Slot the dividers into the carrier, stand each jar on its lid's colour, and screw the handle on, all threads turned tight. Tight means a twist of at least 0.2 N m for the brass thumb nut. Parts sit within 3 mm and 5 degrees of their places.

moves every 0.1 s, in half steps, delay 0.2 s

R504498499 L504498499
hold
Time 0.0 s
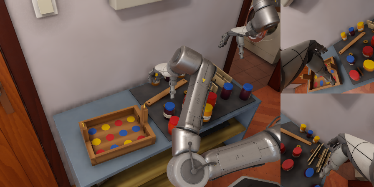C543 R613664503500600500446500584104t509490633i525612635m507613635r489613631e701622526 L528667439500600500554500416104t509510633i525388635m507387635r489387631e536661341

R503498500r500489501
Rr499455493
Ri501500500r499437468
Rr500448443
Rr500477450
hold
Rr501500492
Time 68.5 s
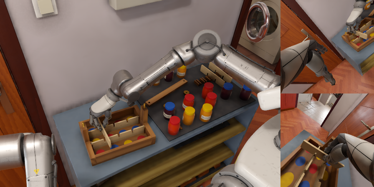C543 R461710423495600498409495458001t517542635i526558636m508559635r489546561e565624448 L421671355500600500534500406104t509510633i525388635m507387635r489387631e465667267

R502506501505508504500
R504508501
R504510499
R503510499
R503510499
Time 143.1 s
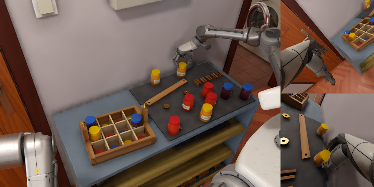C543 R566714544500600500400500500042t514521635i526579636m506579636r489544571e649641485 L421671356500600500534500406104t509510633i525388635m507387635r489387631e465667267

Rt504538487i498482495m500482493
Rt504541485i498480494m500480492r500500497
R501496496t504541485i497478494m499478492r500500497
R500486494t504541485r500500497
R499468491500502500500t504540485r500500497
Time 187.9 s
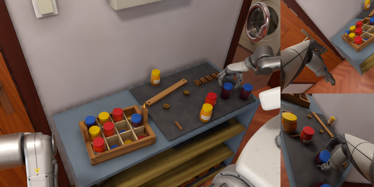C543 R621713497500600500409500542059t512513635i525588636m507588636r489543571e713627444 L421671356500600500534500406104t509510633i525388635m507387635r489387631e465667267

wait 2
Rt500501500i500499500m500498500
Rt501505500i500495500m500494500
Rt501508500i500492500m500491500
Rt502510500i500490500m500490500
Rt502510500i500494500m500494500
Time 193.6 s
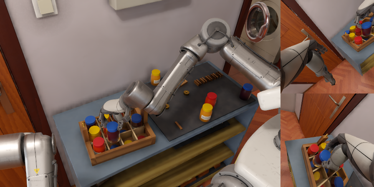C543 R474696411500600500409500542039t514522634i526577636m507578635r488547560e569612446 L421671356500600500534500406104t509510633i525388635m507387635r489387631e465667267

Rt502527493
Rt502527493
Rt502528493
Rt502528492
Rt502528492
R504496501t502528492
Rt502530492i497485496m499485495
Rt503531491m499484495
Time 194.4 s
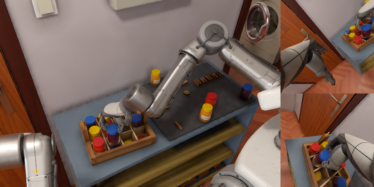C543 R475699411500600500409500542039t514522634i526577636m507578635r488547560e568615447 L421671355500600500534500406104t509510633i525388635m507387635r489387631e465667267

Rt503531491
Rt503531491
R503502499500496500500t502527493i499487496m500486495
R504510501500488500500t502523494i499488497m500488496
R503518503500488500500t501521496i499490498m500489497
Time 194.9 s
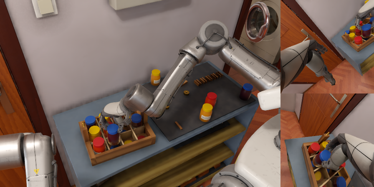C543 R475699411500600500409500542039t514522634i525577635m506577636r488547560e568615447 L421671355500600500534500406104t509510633i525388635m507387635r489387631e465667267

R503526503500494500500t501520496m500490497
R503534499t501519496i499491498
R503544499t501518496m500491497
R502540501t501517496i499492498
R504530501t501517497e492524499
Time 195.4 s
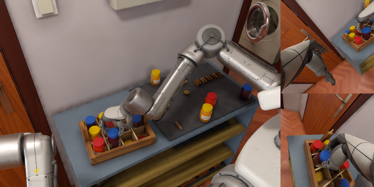C543 R475706411500600500407500536040t514521634i526577635m507577636r488547560e568620449 L421671355500600500534500406104t509510633i525388635m507387635r489387631e465667267

R504516499t501517497m500492498e492516497
R505508498t501517497e494510498
R503504499t501517497i499493499e495504496
Rt501516497
Rt501516497
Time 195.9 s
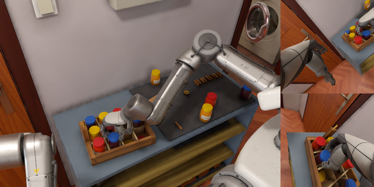C543 R475713411500600500407500536040t514521634i526577635m507577636r488547560e566625450 L421671355500600500534500406104t509510633i525388635m507387635r489387631e465667267

Rt501516497
Rt501516497
Rt498488500i499505501m500504500
Rt498488499
Rt498488499i498505500m499503499
Ri499503500m500504500
Rt500501500i500503499m500505500
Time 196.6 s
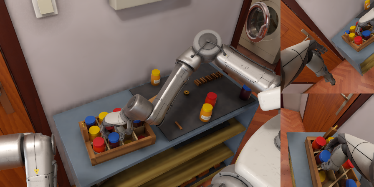C543 R475713411500600500407500536046t513516634i525579636m507579635r488547560e566625449 L421671355500600500534500406104t509510633i525388635m507387635r489387631e465667267

Rt501504501i501504500m500505501
Rt501505501i501504500m500505500
Ri501504500
hold
hold
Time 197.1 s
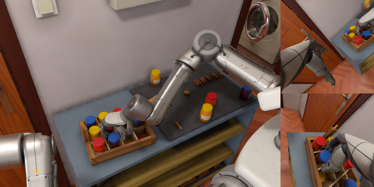C543 R475713411500600500407500536058t512512634i525586636m506586636r488547560e566625449 L421671355500600500534500406104t509510633i525388635m507387635r489387631e465667267

hold
R504474499r501496511
R506448502
R516426514r501497508
R530418530r500500503e541442515
R549434552e559448532
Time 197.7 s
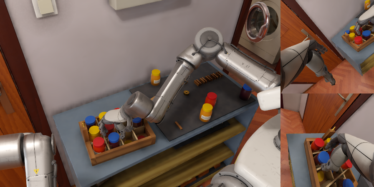C543 R475708412500600500407500536059t512513634i525588636m506588635r489543569e568622450 L420671355500600500534500406104t509510633i525388635m507387635r489387631e465667267

R567458567e572466547
R577478577e578480554
R580492578500502500500e580492555
R584500575e583496551
R585504571
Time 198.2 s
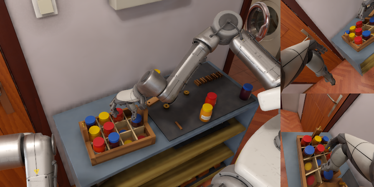C543 R486694424500600500407500536059t512513634i525588636m506588635r489543572e585610460 L421671355500600500534500406104t509510633i525388635m507387635r489387631e465667267

R585504571
R587504570499502497500
R589506566e591504531
R589506564e594500523
R592504563e598502518
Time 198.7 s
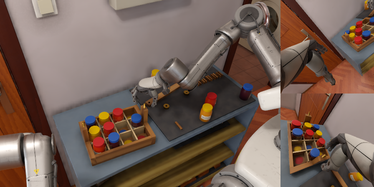C543 R511694446499600500407499537059t512513634i525588636m506588635r489543572e610611473 L421671355500600500534500406104t509510633i525388635m507387635r489387631e465667267

R593504559500502500500e602506513
R596504558e602508507
R597504556e602508501
R598506552e600510494
R599506551501502498500e601508485
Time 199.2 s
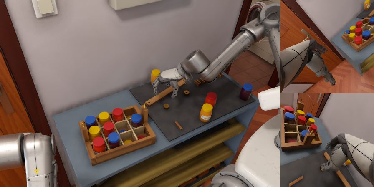C543 R535696462499600500408499538059t512513634i525588636m506588635r489543572e639612478 L421671355500600500534500406104t509510633i525388635m507387635r489387631e465667267

R599504549e601508479
R600504547e601510473
R602504541e597510467
R603504539
R603504537500502500500
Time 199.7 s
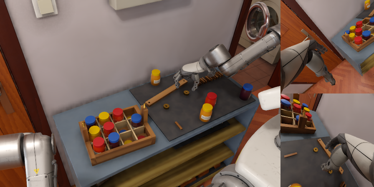C543 R559697475499600500408499539059t512513634i525588636m506588635r489543572e668615473 L421671355500600500534500406104t509510633i525388635m507387635r489387631e465667267

R606506536
R605506534499502497500
R606504530
R607504528501502498500
R608504526
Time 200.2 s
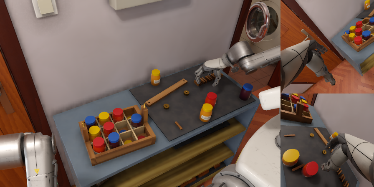C543 R589699486499600500408499540059t512513634i525588636m506588635r489543572e696621460 L421671355500600500534500406104t509510633i525388635m507387635r489387631e465667267

R609504522
R610504520
R608506518499502497500
R609506516
R606510513e537530439
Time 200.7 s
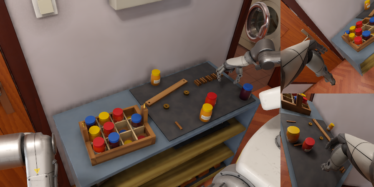C543 R618701493499600500409499541059t512513634i525588636m506588635r489543572e716630440 L421671356500600500534500406104t509510633i525388635m507387635r489387631e465667267

R600514511e530530445
R578520507501502498500e518520462
R554522505e511510476
R527514501
hold
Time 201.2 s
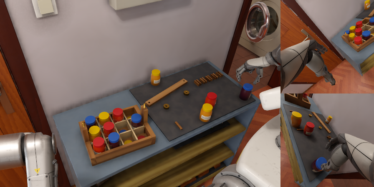C543 R644705496499600500409499542059t512513634i525588636m506588635r489543572e726637424 L421671356500600500534500406104t509510633i525388635m507387635r489387631e465667267

R501500498
hold
hold
hold
hold
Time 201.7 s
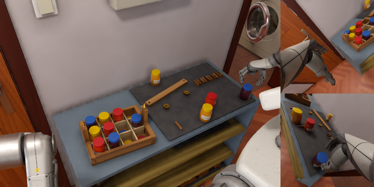C543 R648707496500600500409500542059t512513634i525588636m506588635r489543572e726638422 L421671356500600500534500406104t509510633i525388635m507387635r489387631e465667267

R501500498
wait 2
R501498498
hold
R501502498
R501508498
R499516497
R501528498
R501530498e493486512
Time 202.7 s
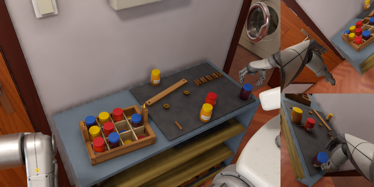C543 R647708496500600500409500542059t512513634i525588636m506588635r489543572e726637423 L421671356500600500534500406104t509510633i525388635m507387635r489387631e465667267

R503520499e491480514
R501510498
hold
hold
hold
